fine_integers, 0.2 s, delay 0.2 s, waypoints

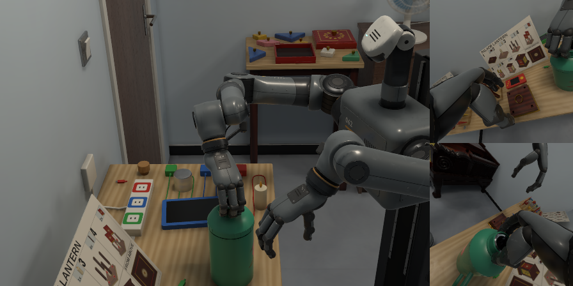R 522 66 1012, 0 1 -100, -1 100 1, 45, tips 15 15 123, 26 74 124, 6 78 124, -15 69 121. L 487 310 1089, -1 1 -100, -100 8 1, 70, tips 17 -4 123, 28 -90 125, 6 -90 125, -16 -90 121. Camera 863 1085 1818, -25 -83 -51, -95 31 -4
52217,6603,101205,-103,31368,110,4472,1536,1465,12332,2599,7388,12447,560,7787,12434,-1457,6932,12125,48691,31018,108874,21306,-23051,-173,7004,1695,-352,12348,2751,-9009,12502,560,-9002,12479,-1645,-9004,12121

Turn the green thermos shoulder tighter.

51968,6440,100005,12207,28985,-122,3004,1993,5198,11230,2395,5143,11836,560,6207,12137,-1457,6732,12125,48847,30926,108797,21188,-23165,-239,7034,1682,-342,12375,2721,-9037,12495,560,-9045,12471,-1620,-9027,12120
